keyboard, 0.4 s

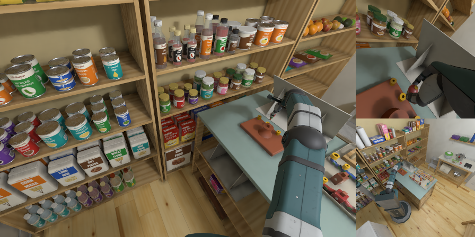R 550 650 704, -14 99 8, 66 3 75, 12, tips 15 28 124, 15 65 125, 6 45 64. Base. Head 13 44. Camera 782, 0 70 72, 100 0 0

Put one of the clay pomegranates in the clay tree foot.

> f13 x12
